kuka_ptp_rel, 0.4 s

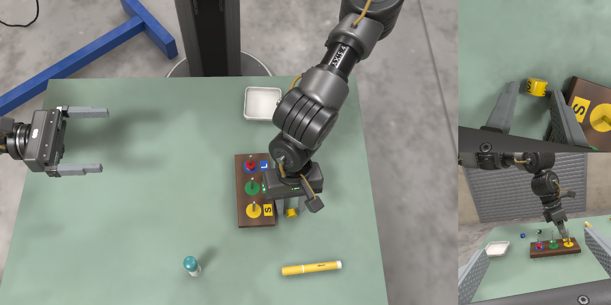R joints 50 56 -47 87 -45 51 -138, 556 -255 206, 10 99 -7, 99 -9 9, 110. L joints 84 4 -98 52 -69 -11 -42, 687 100 19, 26 0 -97, 1 -100 0, 36. Torso joints 701. Camera 933 -39 879, -42 3 -91, 14 99 -4

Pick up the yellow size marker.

L: PTP_REL {A1 -0.03, A2 -0.05, A3 -0.02, A4 -0.21, A5 0.05, A6 0.09, A7 -0.12}
L: GRIP(32.0)
